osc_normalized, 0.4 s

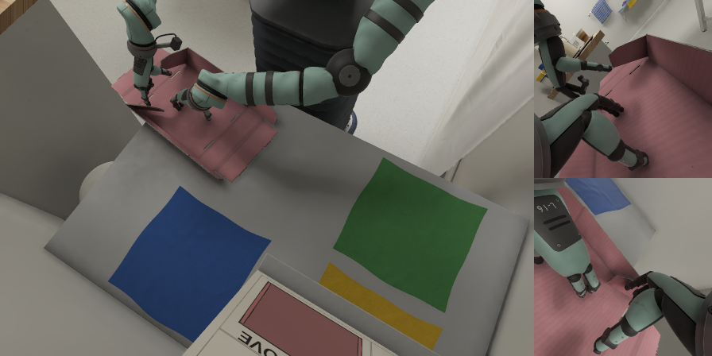R 408 -265 858, -25 2 -97, 97 -6 -25, 61, tips 13 -11 103, 13 89 103, 5 37 62. L 400 -164 814, 1 -2 -100, -7 100 -2, 76, tips 14 3 103, 18 -86 105, 4 -86 105. Base. Camera 718 282 1598, -30 -21 -93, -51 86 -3

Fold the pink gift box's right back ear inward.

[0.005, 0.006, -0.004, 0.006, -0.010, -0.005, -0.52, 0.000, 0.000, 0.000, 0.000, 0.000, 0.000, 0.000, 0.000, 0.000, 0.000, 0.000, 0.000, 0.000, 0.000, 0.000, -0.89, 0.000, 0.000, 0.000, 0.000, 0.000, 0.000, 0.000, 0.000, 0.000, 0.000, 0.000, 0.000]
